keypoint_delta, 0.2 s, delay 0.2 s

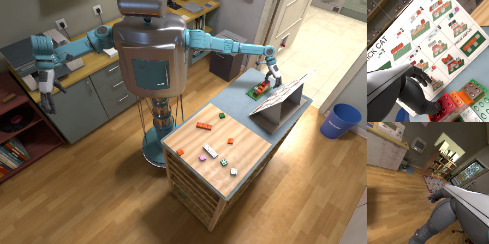R -530 658 615, 0 100 0, -8 0 -100, 96, tips 15 -12 123, 21 106 124, 4 106 125. L 586 1000 1083, 0 100 1, -64 -1 77, 53, tips 14 -12 124, 24 -80 125, 6 -80 125. Base. Camera 1099, -1 80 61, 100 1 0

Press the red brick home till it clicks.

R502499500500501500500501500 L501517501508500489491499509t500498500i500500500m500500500 B500500500
